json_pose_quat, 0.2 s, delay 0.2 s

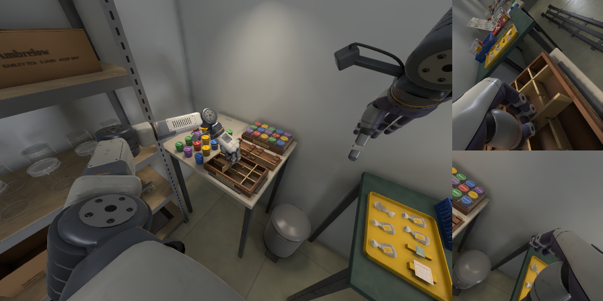R 519 -1 336, 0 0 -100, 100 0 0, 96, tips 15 -12 123, 21 106 124, 4 106 125, -13 107 122, -28 104 102. L 515 354 56, 14 -12 -98, -2 99 -13, 0, tips 15 -41 123, 24 -53 125, 6 -54 125, -9 -40 59, -18 -34 61. Base. Camera 115 54 544, 58 49 -65, 64 -77 0
{"right": {"position": [0.519, -0.001, 0.336], "rotation": [0.000, -0.707, -0.707, 0.000], "gripper": 0.096, "thumb": [0.015, -0.012, 0.123], "index": [0.021, 0.106, 0.124], "middle": [0.004, 0.106, 0.125], "ring": [-0.013, 0.107, 0.122], "little": [-0.028, 0.104, 0.102]}, "left": {"position": [0.515, 0.354, 0.056], "rotation": [0.068, -0.013, 0.996, -0.063], "gripper": 0.000, "thumb": [0.015, -0.041, 0.123], "index": [0.024, -0.053, 0.125], "middle": [0.006, -0.054, 0.125], "ring": [-0.009, -0.040, 0.059], "little": [-0.018, -0.034, 0.061]}, "base": [0.000, 0.000, 0.000]}

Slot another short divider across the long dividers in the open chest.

{"right": {"position": [0.519, 0.000, 0.335]}, "left": {"position": [0.515, 0.353, 0.053], "rotation": [0.137, -0.011, 0.989, -0.063], "thumb": [0.021, -0.077, 0.101], "index": [0.018, -0.033, 0.115], "middle": [0.004, -0.034, 0.113], "little": [-0.017, -0.035, 0.062]}}
